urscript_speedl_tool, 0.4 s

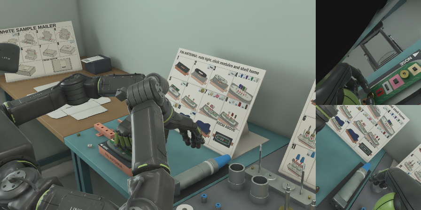R 16 489 824, 0 100 1, 69 -1 73, 96, tips 15 -12 123, 21 106 124, 4 106 125, -13 107 122, -28 104 102. L -123 587 1008, -1 100 0, 79 1 61, 3, tips 18 -33 107, 19 -57 108, 6 -45 63, -11 -43 56, -22 -41 51. Base. Camera 641, -2 40 92, 100 6 0

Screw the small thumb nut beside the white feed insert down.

speedl(in_tool([0.001, 0.000, 0.000, 0.00, 0.00, 0.00]), a=5) # right
rq_move(0) # right
set_thumb([0.000, 0.000, 0.000]) # right
set_index([0.000, 0.000, 0.000]) # right
set_middle([0.000, 0.000, 0.000]) # right
set_ring([0.000, 0.000, 0.000]) # right
set_little([0.000, 0.000, 0.000]) # right
speedl(in_tool([0.002, 0.001, 0.000, -0.01, 0.01, -0.03]), a=5) # left
rq_move(253) # left
set_thumb([0.001, 0.007, 0.005]) # left
set_index([-0.003, -0.010, 0.007]) # left
set_middle([0.000, 0.000, 0.000]) # left
set_ring([0.000, 0.000, 0.000]) # left
set_little([0.000, 0.000, 0.000]) # left
set_base([0.000, 0.000, 0.000])
